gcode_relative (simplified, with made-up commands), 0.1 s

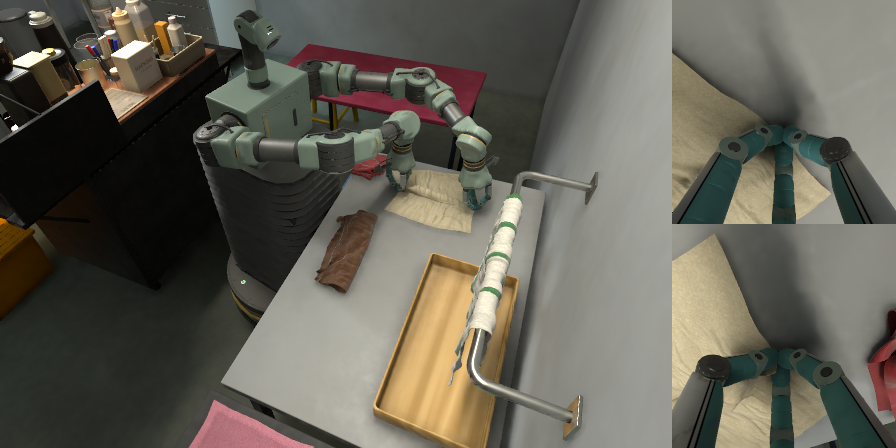R 436 156 796, 0 0 -100, -67 74 0, 1, tips 0 -14 145, 4 -2 147, -6 0 147. L 681 209 798, 21 4 -98, 96 20 21, 0, tips 0 6 148, 7 -4 148, -7 -4 146. Base. Camera 935 -808 1769, -43 53 -73, 81 59 -4

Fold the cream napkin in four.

T1 G91 G1 X0.0 Y0.0 Z0.0 A0.0 B0.0 C0.0 S0.0
T2 G91 G1 X-0.1 Y0.1 Z2.7 A0.0 B0.0 C0.0 S3.5
T2 M100 (thumb) 0.0 1.8 -0.2
T2 M100 (index) 1.2 -0.6 -0.2
T2 M100 (middle) -1.8 -1.1 0.0
